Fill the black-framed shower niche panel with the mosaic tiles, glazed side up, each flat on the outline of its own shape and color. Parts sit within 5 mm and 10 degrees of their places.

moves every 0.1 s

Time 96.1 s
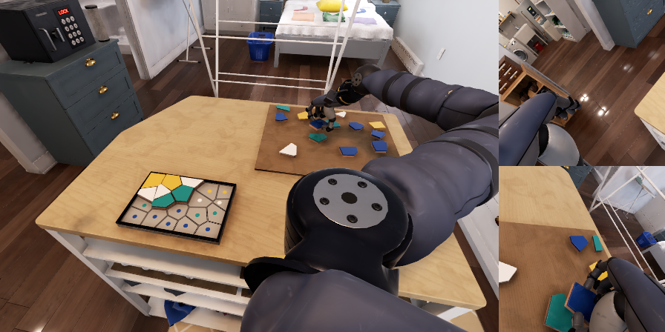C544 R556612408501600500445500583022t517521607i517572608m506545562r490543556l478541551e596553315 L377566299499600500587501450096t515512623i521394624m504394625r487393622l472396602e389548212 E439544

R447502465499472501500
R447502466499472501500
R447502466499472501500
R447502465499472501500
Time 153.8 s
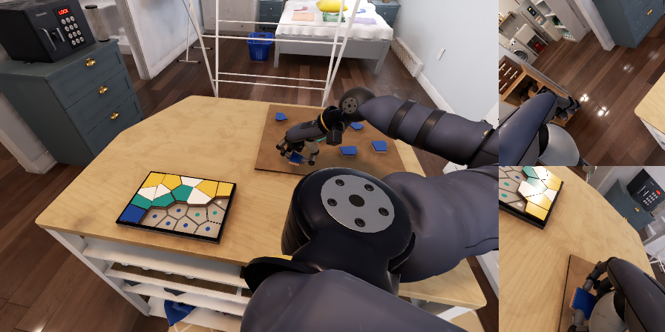C544 R530612366500600500409500542017t517524607i517568608m506545562r490543556l478542551e603559295 L377566299499600500587501450096t515512623i521394624m504394625r487393622l472396602e389548212 E439544

R445502470499466500500e490507535
R446501470500466500500e486506540
R446501469500466501500
R446501469499466501500
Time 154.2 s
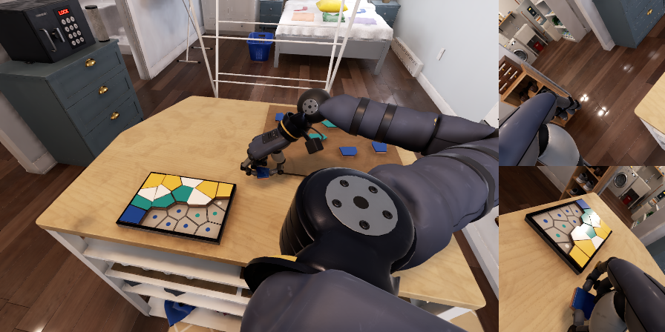C544 R506613353500600500400500492017t517524607i517568608m506545562r490543556l478542551e597562312 L377567299499600500587501450096t515512623i521394624m504394625r487393622l472396602e389549212 E439544

R446501470499466500500
R446501470500466500500
R446501470500467501500
R446501470499467501500
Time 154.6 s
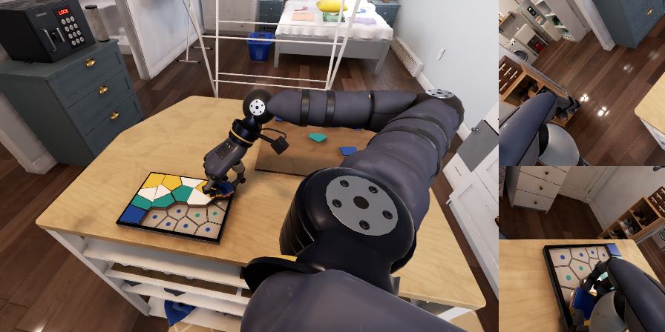C544 R483613340500600500417500445017t517524607i517568608m506545562r490543556l478542551e580559337 L377567299499600500587501450096t515512623i521394624m504394625r487393622l472396602e389549212 E439544

R446501470499467500500
R448502471500468500500
R451503472500469501500
R459504476500474501500
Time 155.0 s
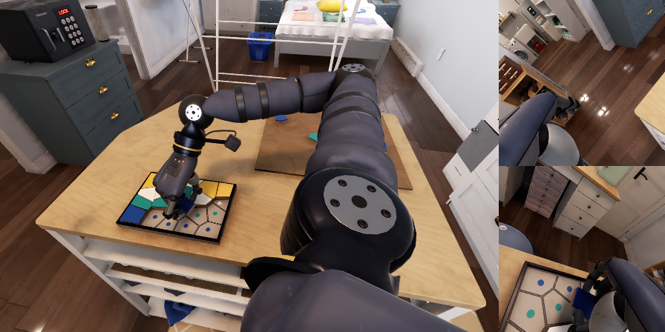C544 R461614328500600500451500413017t517524607i517568608m506545562r490543556l478542551e550556356 L377567299499600500587501450096t515512623i521394624m504394625r487393622l472396602e389549212 E439544

R468504481500480500500e448494513
R480504488500487501500e465494506
R490505494500493501500
R497507498
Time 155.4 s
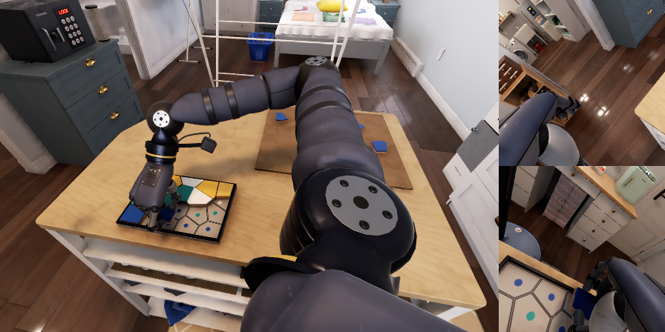C544 R453615324500600500467500406017t517524607i517568608m506545562r490543556l478542551e534554361 L377566299499600500587501450096t515512623i521394624m504394625r487393622l472396602e389548212 E439544

R499508499
R500506500
hold
hold
hold
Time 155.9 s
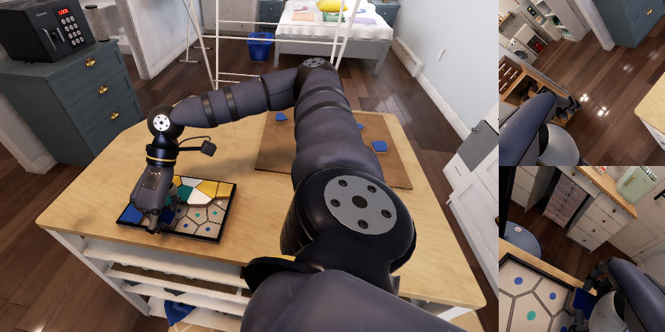C544 R453617324500600500467500406017t517524607i517568608m506545562r490543556l478542551e533554361 L377566299499600500587501450096t515512623i521394624m504394625r487393622l472396602e389548212 E439544

R500503500
R500504499
R500505499
R500506500
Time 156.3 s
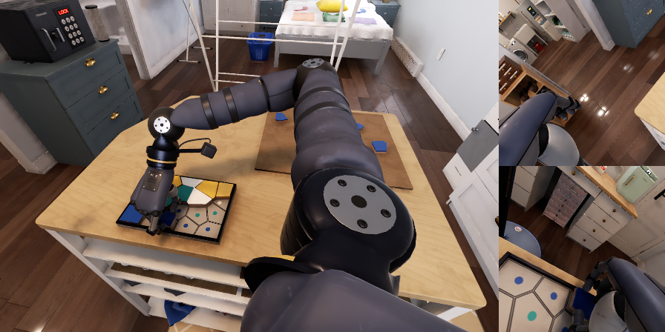C544 R453618324500600500467500406017t517524607i517568608m506545562r490543556l478542551e533555361 L377566299499600500587501450096t515512623i521394624m504394625r487393622l472396602e389548212 E439544

R500506500
R500505499
R500505499
R500505499t500505498i501494498
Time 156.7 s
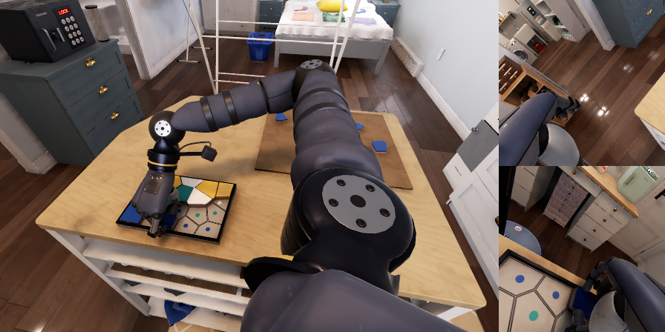C544 R453620324500600500467500406017t517524607i517568608m506545562r490543556l478542551e533555361 L377566299499600500587501450096t515512623i521394624m504394625r487393622l472396602e389548212 E439544

R500504499t500502499i500498499
Rt500499500i500501500
Rt500498500i500502500
Rt500497500i500503500
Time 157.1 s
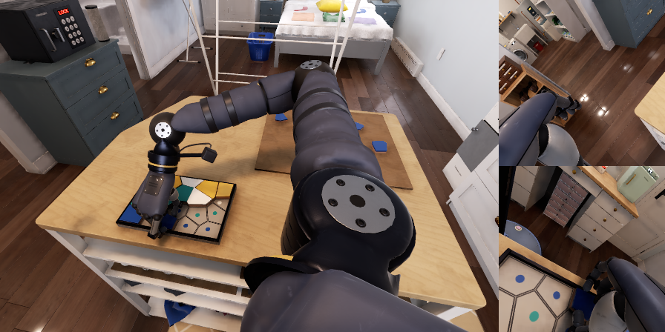C544 R453621324500600500467500406019t517523607i517570608m506545562r490543556l478542551e532555361 L377566299499600500587501450096t515512623i521394624m504394625r487393622l472396602e389548212 E439544

Rt500498500
R500500500
R500494500
R498486501m500499503r500498502l500499502
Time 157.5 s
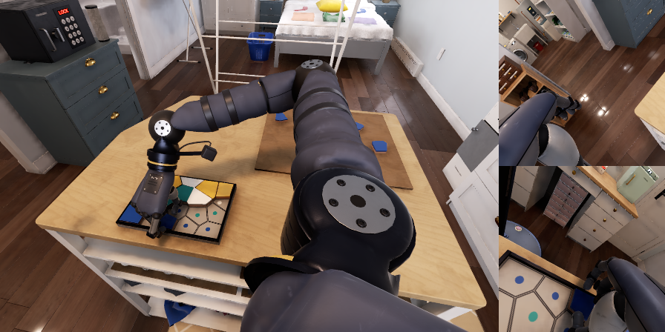C544 R453619324500600500467500406021t517521607i517571608m506545562r490543556l478542551e533555361 L377566299499600500587501450096t515512623i521394624m504394625r487393622l472396602e389548212 E439544

R491478506m500499506r500499504l500498503
R484474510m500500507r500497504l501498506
R487483507m500500506r500499505
R495495502m500500506r500500504l500500503
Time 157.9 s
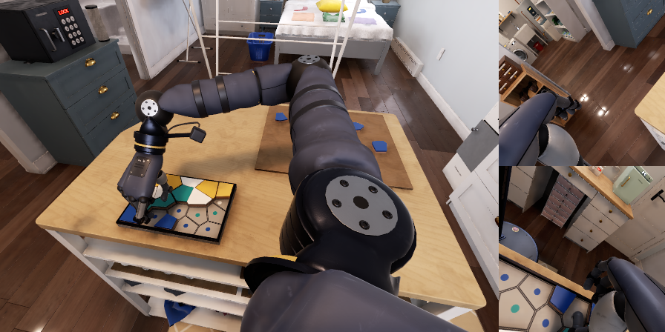C544 R448610327500600500467500406021t517521607i517571608m506544571r490540562l479539557e530553361 L378566299499600500587501450096t515512623i521394624m504394625r487393622l472396602e389548212 E439544

Rr500500504l500500502
Rr500500502
R501501501t499497500i499504500r500500502
R503501505500502500500t498493501i498508501l500500501
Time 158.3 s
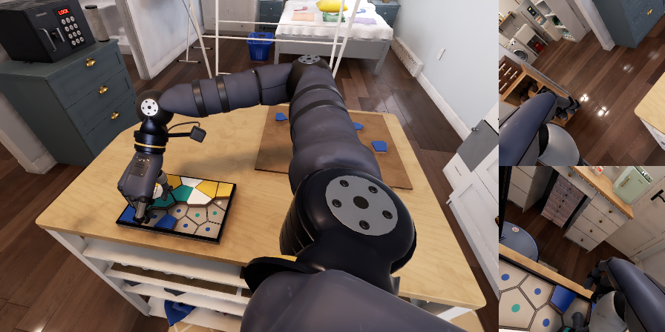C544 R448610327500600500467500406024t517520607i516574608m506544574r490540565l479539559e530553361 L377566299499600500587501450096t515512623i521394624m504394625r487393622l472396602e389548212 E439544

R507501511499506500500i499507501
R515501520499511500500t499496501
R523501530500516500500
R532501539501522500500
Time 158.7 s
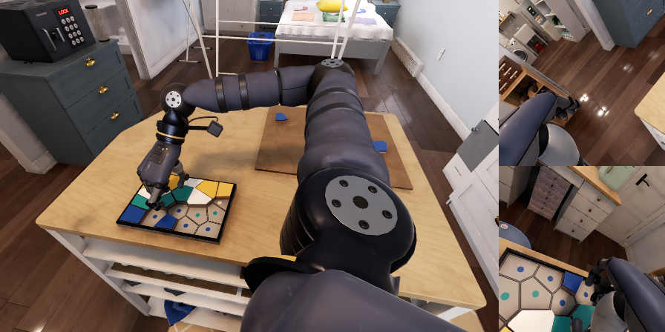C544 R456610337500600500449500414032t515514608i516579609m506544574r490541566l478539559e541554359 L377566299499600500587501450096t515512623i521394624m504394625r487393622l472396602e389548212 E439544

R539500545500526500500
R543500547500527500500
R545501546500528499500
R546501544500528499500e547510472 Le500497501
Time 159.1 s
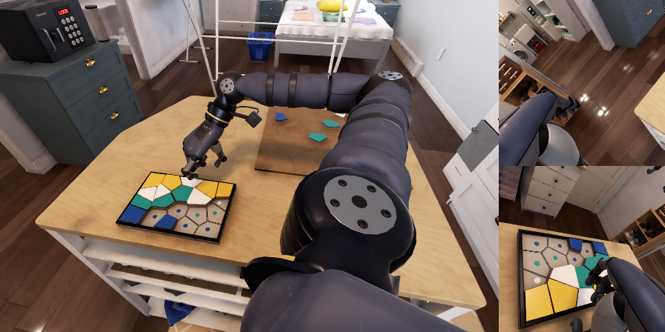C544 R475610357500600499418500442032t515514608i516579609m506544574r490541566l478539559e564557350 L377566299499600500587501450096t515512623i521394624m504394625r487393622l472396602e389548212 E439544

R547501543500527500500e544512470
R549501540501527500500
R552501538501528499500
R553500536500528499500
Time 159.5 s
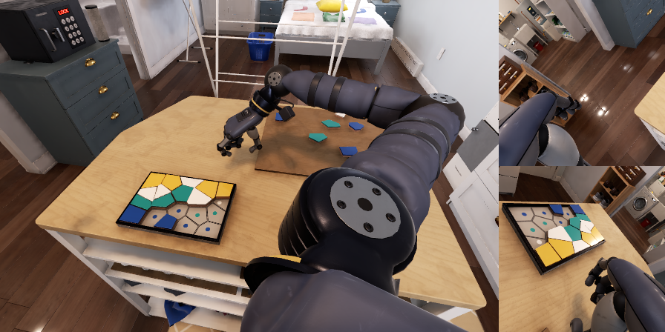C544 R497610374500600500402500480032t515514608i516579609m506544574r490541566l478539559e581561336 L377566299499600500587501450096t515512623i521394624m504394625r487393622l472396602e389549212 E439544

R554500533500527499500
R556501530500527499500e525505468
R557501527501528500500e523505467
R559500524501528500500e519502470
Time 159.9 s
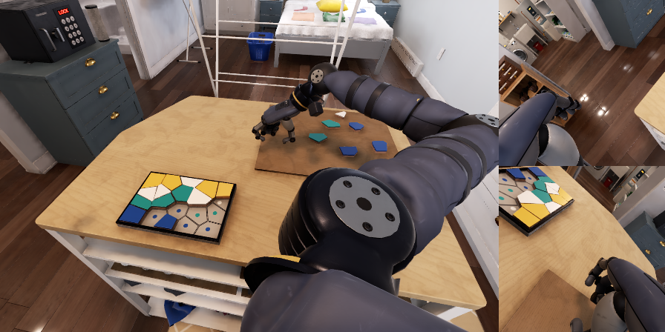C544 R522609386499600500402499522032t515514608i516579609m506544574r490541566l478539559e592563322 L377566299499600500587501450096t515512623i521394624m504394625r487393622l472396602e389549212 E439544

R560500522500528499500e517498471
R561501519500527499500e515499471
R562501516500527500500
R562501513500528500500
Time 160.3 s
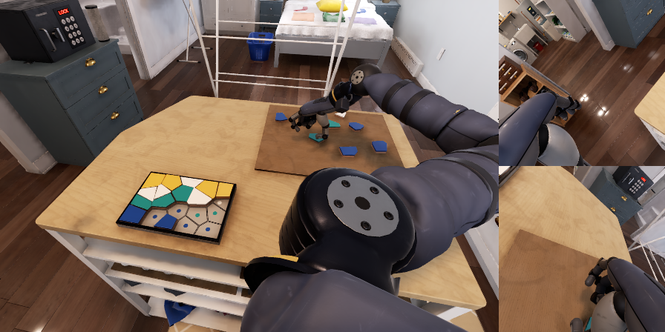C544 R549609393499600499420500559032t515514608i516579609m506544574r490541566l478539559e598563309 L377566299499600500587501450096t515512623i521394624m504394625r487393622l472396602e389549212 E439544

R563501510500528499500
R563500507501528499500
R564501504501527499500
R564501501500527499500
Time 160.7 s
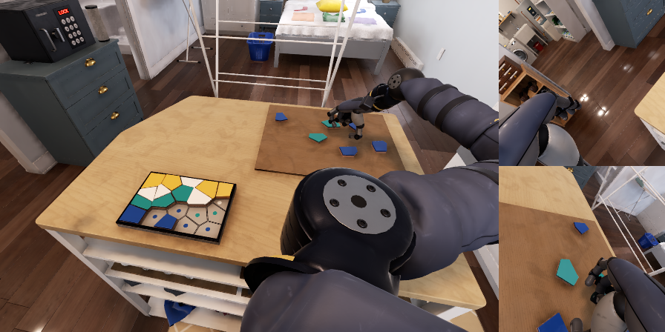C544 R577609396500600500450500587032t515514608i516579609m506544574r490541566l478539559e602560299 L377566299499600500587501450096t515512623i521394624m504394625r487393622l472396602e389549212 E439544

R563501499500528499500
R561502497500527499500
R557503495500525500500
R547504495500520500500
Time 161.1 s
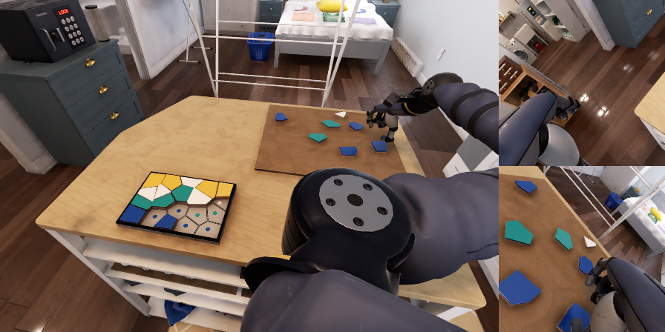C544 R603610394499600500487500599032t515514608i516579609m506544574r490541566l478539559e603557292 L377566299499600500587501450096t515512623i521394624m504394625r487393622l472396602e389549212 E439544

R535504496500515499500
R521504497500509499500
R510504499500505499500
R503503500
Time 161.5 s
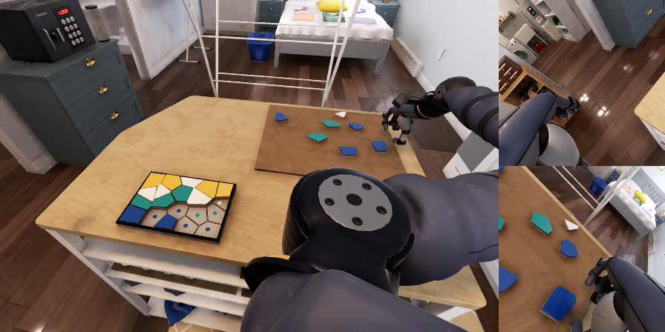C544 R611611393500600500500500600032t515514608i516579609m506544574r490541566l478539559e603556290 L377566299499600500587501450096t515512623i521394624m504394625r487393622l472396602e389549212 E439544

hold
hold
R490511499500499500500
R481521498500498500500
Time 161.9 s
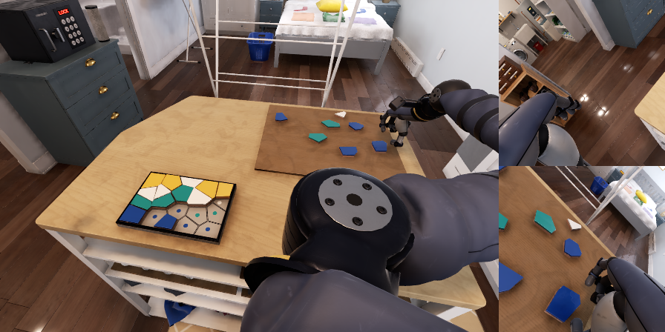C544 R608614392500600499499501600032t515514608i516579609m506544574r490541566l478539559e603556290 L377566299499600500587501450096t515512623i521394624m504394625r487393622l472396602e389549212 E439544

R486523499
R495519500
R499515500
R500510499
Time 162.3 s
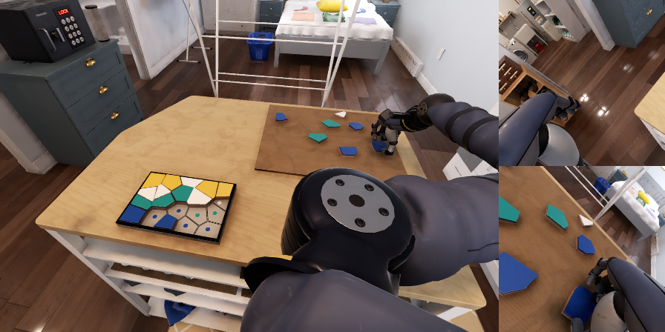C544 R605621392500600499498501600032t515514608i516579609m506544574r490541566l478539559e603559290 L377566299499600500587501450096t515512623i521394624m504394625r487393622l472396602e389549212 E439544

R501505499
hold
R500501500
Rt501504499i501496499
Rt501505499i501495499
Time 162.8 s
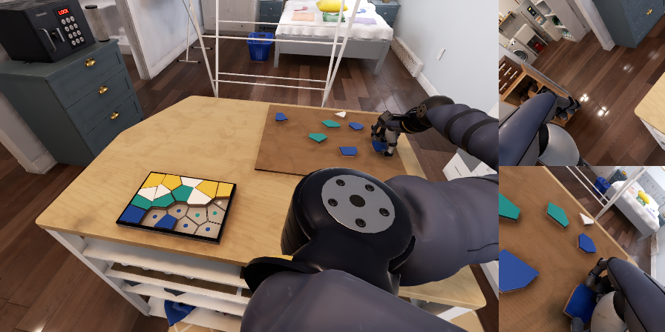C544 R606622392500600499498501600029t516516607i516577608m506544574r490541566l478539559e603560290 L377566299499600500587501450096t515512623i521394624m504394625r487393622l472396602e389549212 E439544

hold
Rt500501500i499500500
Rt500504500i500497499m500500498r500500498l501500498
Rt500507499i500494498m500500497r500500497
Ri501493498m500500497l501500497
Rt501506498m500500497r500500497
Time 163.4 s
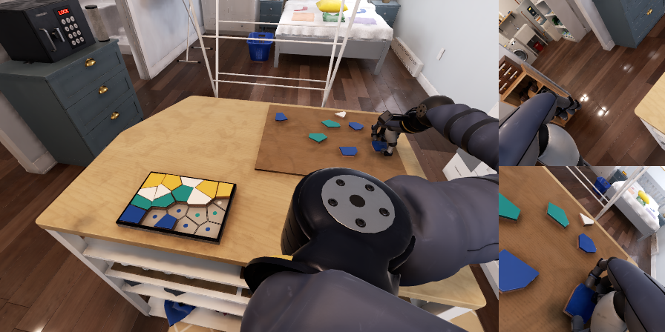C544 R606622392500600499498501600027t516517607i516576608m506544571r490541563l479539557e603560290 L377566299499600500587501450096t515512623i521394624m504394625r487393622l472396602e389549212 E439544

Rm500500497r500500497l500500498
Rt501507498i501493498m500500497r500500497l500500498
Rm500500497r500500497l500500498
R500500500t500508498i501492498m500500497l500501498
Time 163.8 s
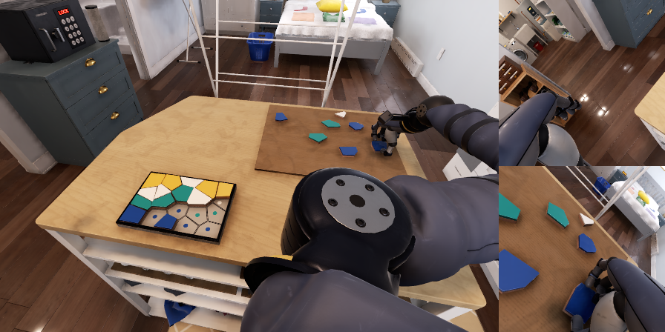C544 R606622392500600499498501600027t517517607i516577608m506544567r490540559l479540554e603560290 L377566299499600500587501450096t515512623i521394624m504394625r487393622l472396602e389549212 E439544

R500494500
R499487500i501491498m500500497r499501498l500501498
R494485501
R487486502
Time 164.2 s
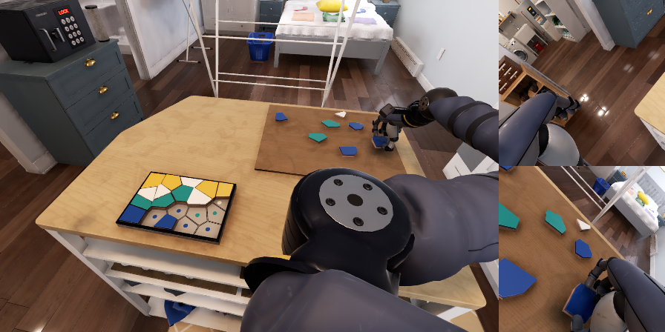C544 R604616393500600500498500600027t517518607i516577608m506544564r490541557l478541552e603557290 L377566299499600500587501450096t515512623i521394624m504394625r487393622l472396602e389549212 E439544

R474488503m500501499r500501499l500501499
R463491504500501500500e499487505
R449495505
R440498505500502500500
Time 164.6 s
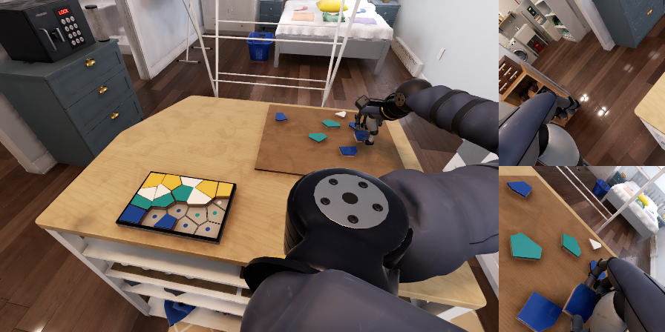C544 R586613395500600500499500600028t517518607i516576608m506545563r490542556l478542551e603552293 L377566299499600500587501450096t515512623i521394624m504394625r487393622l472396602e389549212 E439544

R436499503500502500500e495488519
R435500501e494495522
R436501498500502501500e493499524
R436501495e491501527
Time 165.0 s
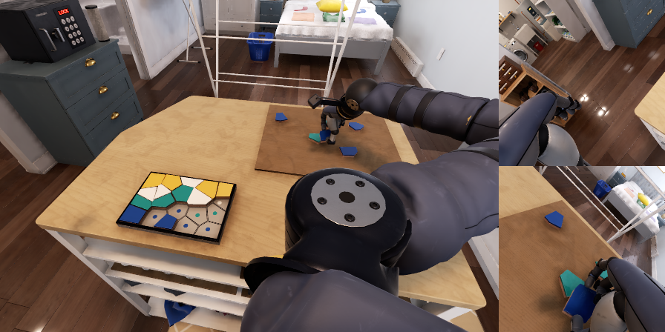C544 R558612395500600500502500600028t517518607i516576608m506545563r490542556l478542551e601550302 L377566299499600500587501450096t515512623i521394624m504394625r487393622l472396602e389549212 E439544

R436501492500502500500e488503531
R436501490500502500500e487504532
R437501487e484504534
R438501484500501500500e481504536
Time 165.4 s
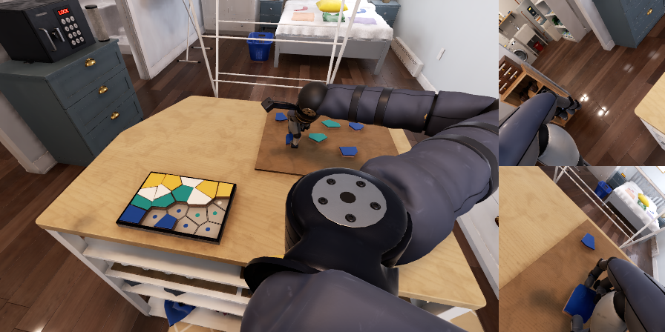C544 R530613391500600500504500600028t517518607i516576608m506545563r490542556l478542551e595552316 L377567299499600500587501450096t515512623i521394624m504394625r487393622l472396602e389549212 E439544

R438501481500502500500t499508498i502491497r500501499e475505540
R439501478
R440501475499502500500
R442501472
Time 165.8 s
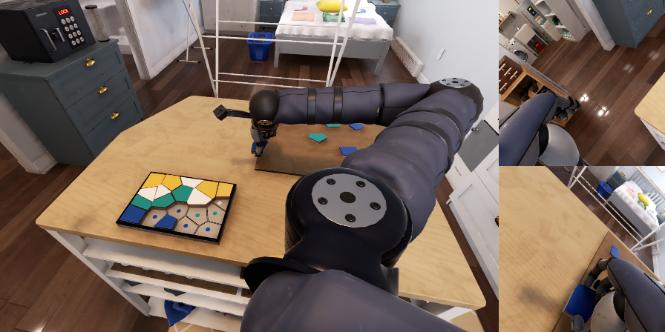C544 R504612382500600500507500600027t516518607i517576608m506545563r490543556l478542551e583553334 L377566299499600500587501450096t515512623i521394624m504394625r487393622l472396602e389549212 E439544

R444501469500501500500
R445501466500502500500
R446501464
R448501462500501500500
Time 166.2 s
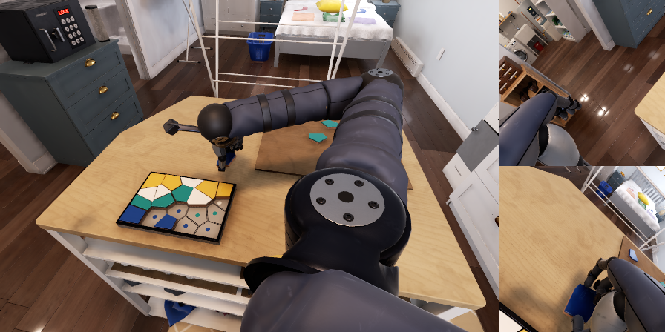C544 R480612367500600500509500600027t516518607i517576608m506545563r490543556l478542551e561556351 L377566299499600500587501450096t515512623i521394624m504394625r487393622l472396602e389549212 E439544

R450501459500501500500
R452501457500502500500e428504520
R454501455
R455501454500501500500
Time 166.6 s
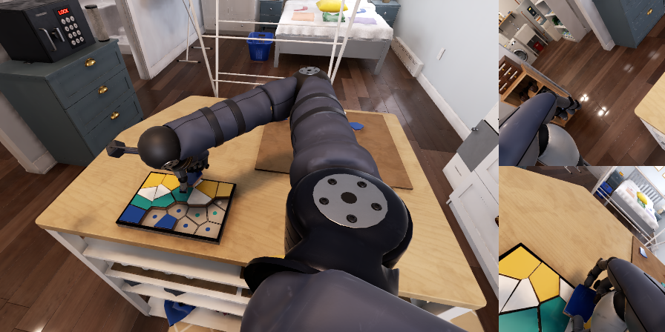C544 R459612349500600500511500599027t516518607i517576608m506545563r490543556l478542551e531559361 L377566299499600500587501450096t515512623i521394624m504394625r487393622l472396602e389549212 E439544

R458502453499502500500e426493499
R463503456e430479493 Le501498502
R471502463500501500500e445475490
R479503471e458479488
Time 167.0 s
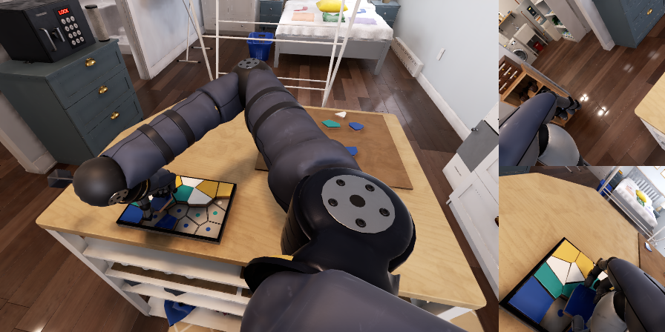C544 R444613332500600500513500599027t516518607i517576608m506545563r490543556l478542551e502554359 L378566299499600500587501450096t515512623i521394624m504394625r487393622l472396602e389549212 E439544

R488504483e475484491
R494505492e488489495
R498506497e493492496
R500507500e498494498
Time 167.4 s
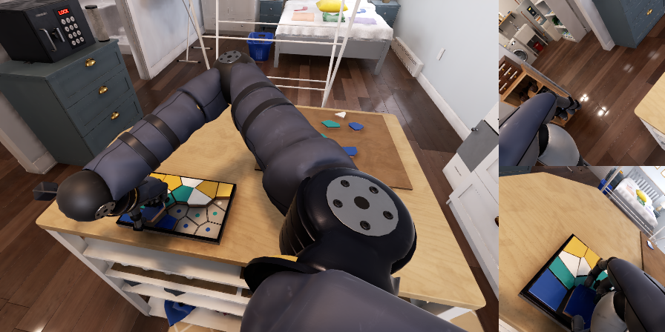C544 R442616328500600500513500599027t516518607i517576608m506545563r490543556l478542551e494550356 L377567299499600500587501450096t515512623i521394624m504394625r487393622l472396602e389549212 E439544

R500505500
hold
hold
R500501500500501500500
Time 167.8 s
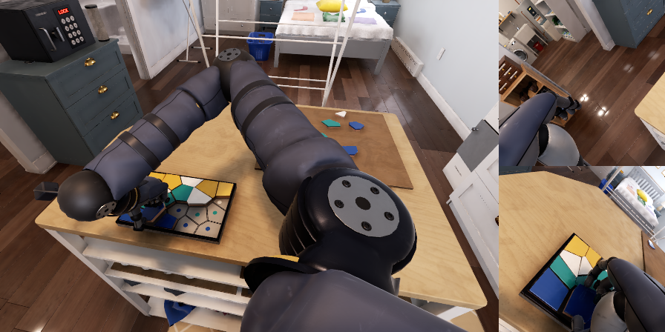C544 R442615328500600500513500599027t516518607i517576608m506545563r490543556l478542551e494548356 L377566299499600500587501450096t515512623i521394624m504394625r487393622l472396602e389549212 E439544

hold
hold
R500503500e498495498
R500505500500501500500e496493497
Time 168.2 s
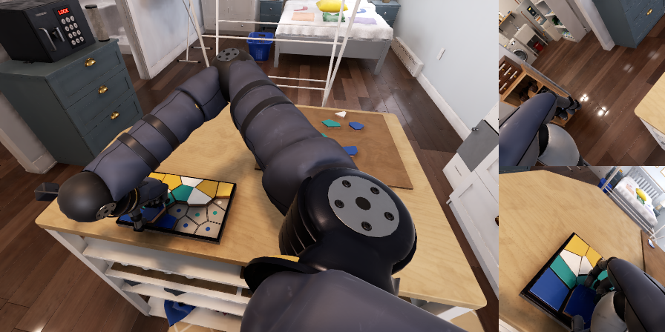C544 R442616328500600500514500599027t516518607i517576608m506545563r490543556l478542551e493548356 L378566299499600500587501450096t515512623i521394624m504394625r487393622l472396602e389549212 E439544

R500506500e496492497
R500506500e498493498
R500505500
R500505499
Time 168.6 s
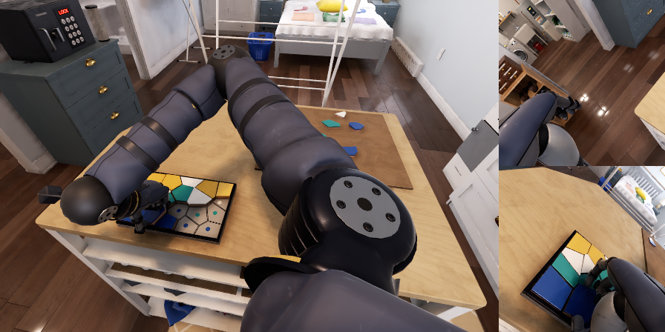C544 R441618328500600500515500599027t516518607i517576608m506545563r490543556l478542551e492547355 L377566299499600500587501450096t515512623i521394624m504394625r487393622l472396602e389549212 E439544

R500505499
R500505500t501506499i501493498
Rt500502499i500498499
Rt500499500i500501500
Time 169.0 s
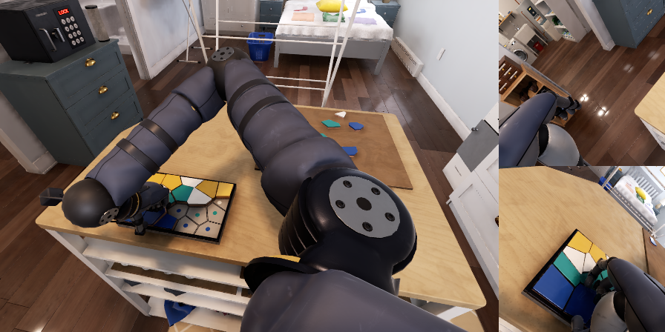C544 R441619328500600500515500599028t516517607i517577608m506545563r490543556l478542551e492547355 L377566299499600500587501450096t515512623i521394624m504394625r487393622l472396602e389549212 E439544

Rt500498500i500503500
Rt500497501i500503501
hold
R500501500
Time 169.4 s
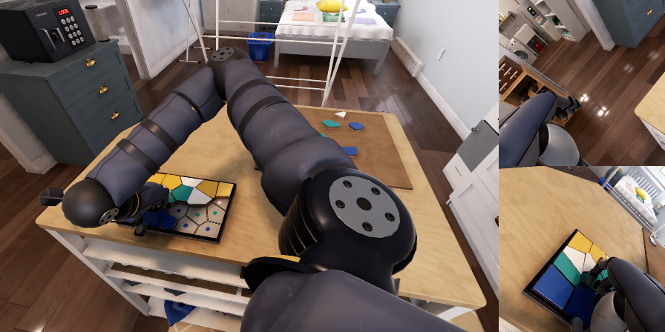C544 R441619328500600500515500599031t516515608i517578608m506545563r490543556l478542551e492547355 L377566299499600500587501450096t515512623i521394624m504394625r487393622l472396602e389549212 E439544

R500495500i499502501
R501488500i499502501
R509480498m500499503r500499502l500499502e509483501
R517476496t500501500i500499500m500499506r500499503l501498503e513472500
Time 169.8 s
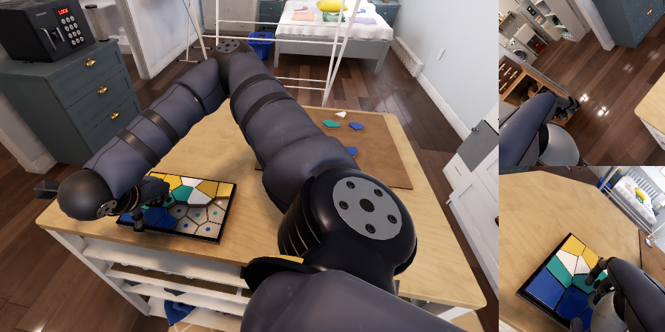C544 R444613327500600500515500599032t516514608i516580609m506544565r490542557l478541552e494544355 L378566299499600500587501450096t515512623i521394624m504394625r487393622l472396602e389549212 E439544

R514484497i500499499m500500506r500498507l501498505
Rm500500506r500500505l500500504
Rm500500505r500500503l500500502
R499502500m500499504r500500502l500500502
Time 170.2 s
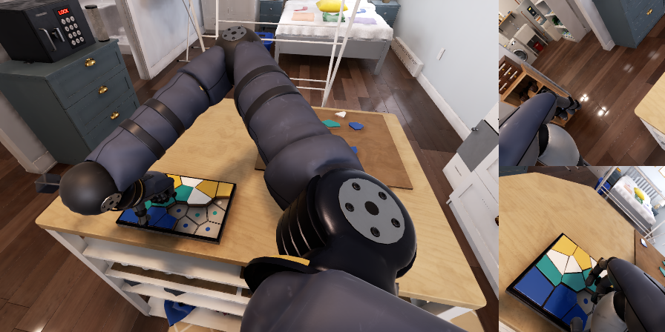C544 R446610327500600500515500599031t516515608i516579608m506544572r490541562l478540557e496540356 L377566299499600500587501450096t515512623i521394624m504394625r487393622l472396602e389549212 E439544

Rr500500502
Rm500500501r500500502l500500502
Rr500500502
R500501499
